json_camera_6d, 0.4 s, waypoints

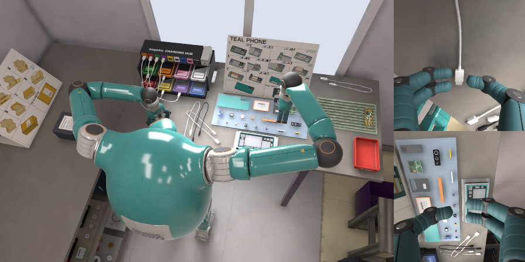R 362 -68 1311, 9 47 88, -21 87 -45, 18, tips 0 -18 129, 12 17 130, -12 17 131. L -181 -40 1549, 12 50 86, 81 -55 21, 21, tips 0 19 129, 12 -19 130, -12 -19 130. Base. Camera 1348, -9 -47 -88
{"right": {"position": [0.362, -0.068, 1.311], "rotation": [0.974, 0.145, -0.173, -0.209, 0.869, -0.448], "gripper": 0.018, "thumb": [0.000, -0.018, 0.129], "index": [0.012, 0.017, 0.130], "middle": [-0.012, 0.017, 0.131]}, "left": {"position": [-0.181, -0.040, 1.549], "rotation": [-0.577, -0.667, 0.471, 0.807, -0.553, 0.207], "gripper": 0.021, "thumb": [0.000, 0.019, 0.129], "index": [0.012, -0.019, 0.130], "middle": [-0.012, -0.019, 0.130]}, "base": [0.000, 0.000, 0.000]}

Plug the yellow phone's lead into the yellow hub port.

{"right": {"position": [0.362, -0.068, 1.310], "rotation": [0.974, 0.145, -0.173, -0.209, 0.870, -0.447], "gripper": 0.018, "thumb": [0.000, -0.019, 0.129], "index": [0.012, 0.017, 0.130], "middle": [-0.012, 0.017, 0.131]}, "left": {"position": [-0.180, -0.034, 1.564], "rotation": [-0.584, -0.664, 0.468, 0.804, -0.555, 0.216], "gripper": 0.019, "thumb": [0.000, 0.019, 0.130], "index": [0.012, -0.018, 0.130], "middle": [-0.012, -0.018, 0.130]}, "base": [0.000, 0.000, 0.000]}
